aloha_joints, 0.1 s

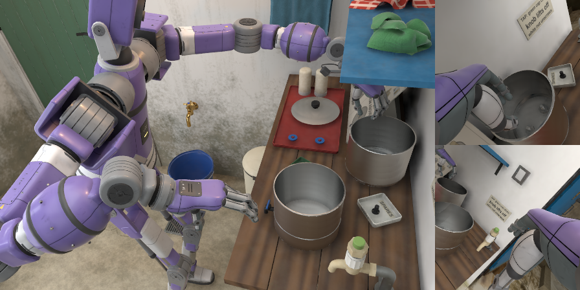R joints 147 108 -113 136 -98 57 -167, 378 -320 350, 29 10 -95, 90 30 31, 96, tips 15 -12 123, 21 106 124, 4 106 125, -13 107 122. L joints 96 34 -86 46 105 -43 -29, 693 237 206, 12 -7 -99, -85 51 -13, 30, tips 15 -24 124, 21 -69 125, 4 -69 125, -12 -71 122. Torso joints 504. Base. Camera 538 -721 921, -26 70 -66, 96 25 -12
[1.682, 0.600, -1.493, 0.801, 1.835, -0.751, -0.510, 0.32, 0.015, -0.024, 0.124, 0.021, -0.069, 0.125, 0.004, -0.069, 0.125, -0.012, -0.071, 0.122, 2.566, 1.893, -1.972, 2.369, -1.711, 0.989, -2.910, 1.00, 0.015, -0.012, 0.123, 0.021, 0.106, 0.124, 0.004, 0.106, 0.125, -0.013, 0.107, 0.122, 0.504, 0.000, 0.000, 0.000]

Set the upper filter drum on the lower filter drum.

[1.671, 0.620, -1.488, 0.833, 1.834, -0.728, -0.505, 0.32, 0.015, -0.024, 0.125, 0.021, -0.070, 0.125, 0.004, -0.069, 0.125, -0.012, -0.071, 0.122, 2.567, 1.893, -1.971, 2.370, -1.711, 0.991, -2.908, 1.00, 0.015, -0.012, 0.123, 0.021, 0.106, 0.124, 0.004, 0.106, 0.125, -0.013, 0.107, 0.122, 0.504, 0.000, 0.000, 0.000]
